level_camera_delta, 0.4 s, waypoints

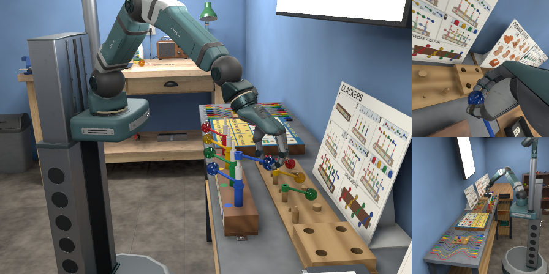R 142 369 902, 3 100 -4, 69 -5 -72, 26, tips 15 24 125, 24 65 125, 7 65 126. Base. Camera 541, -1 32 95, 100 2 0

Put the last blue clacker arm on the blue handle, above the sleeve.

R500517500500500500485t502530490i498487495m499484493 B500500500
